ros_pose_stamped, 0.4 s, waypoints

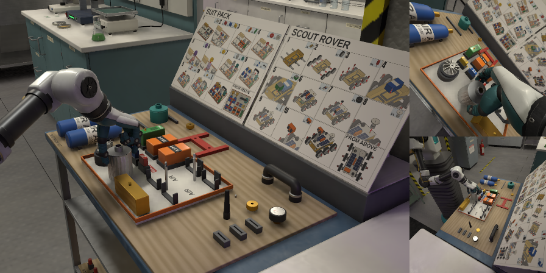R 433 -337 63, -1 -1 -100, 100 -2 -1, 66, tips 15 6 125, 23 88 126, 6 87 126, -10 41 64, -22 40 58. Base. Camera -200 -1060 535, 73 54 -42, 59 -80 0
pose: {position: {x: 0.4330, y: -0.3368, z: 0.0627}, orientation: {x: 0.716, y: 0.698, z: -0.007, w: 0.003}}
gripper: {position: 0.0665}
thumb: {thumb_x: 0.0148, thumb_y: 0.0061, thumb_z: 0.1246}
index: {index_x: 0.0235, index_y: 0.0877, index_z: 0.1258}
middle: {middle_x: 0.0062, middle_y: 0.0875, middle_z: 0.1256}
ring: {ring_x: -0.0098, ring_y: 0.0408, ring_z: 0.0643}
little: {little_x: -0.0216, little_y: 0.0397, little_z: 0.0581}
base: {forward: 0.0000, left: 0.0000, turn_left: 0.000}

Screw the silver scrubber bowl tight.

pose: {position: {x: 0.4321, y: -0.3368, z: 0.0633}, orientation: {x: 0.377, y: 0.926, z: -0.003, w: 0.000}}
gripper: {position: 0.0662}
thumb: {thumb_x: 0.0149, thumb_y: 0.0057, thumb_z: 0.1246}
index: {index_x: 0.0235, index_y: 0.0876, index_z: 0.1258}
middle: {middle_x: 0.0063, middle_y: 0.0882, middle_z: 0.1254}
ring: {ring_x: -0.0098, ring_y: 0.0398, ring_z: 0.0663}
little: {little_x: -0.0212, little_y: 0.0396, little_z: 0.0592}
base: {forward: 0.0000, left: 0.0001, turn_left: 0.000}
